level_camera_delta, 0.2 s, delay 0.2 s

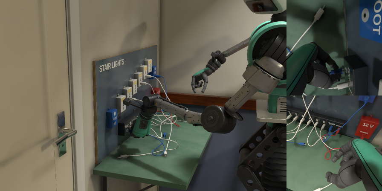R 303 390 1790, -8 86 -51, -95 10 31, 15, tips 15 26 124, 15 68 126, 6 44 74, -10 40 66, -21 39 60. L -47 512 1473, -32 43 84, 10 -87 49, 2, tips 15 -34 125, 16 -57 127, 7 -45 65, -10 -43 57, -22 -41 52. Base. Camera 1389, 0 23 97, 100 -1 0

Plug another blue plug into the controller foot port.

R500500500500500500501t500500500i500500500m500500500r500500500l500500500 L496499502499499497498t504472489i505528487m500500499r500501501l501501500 B500500500
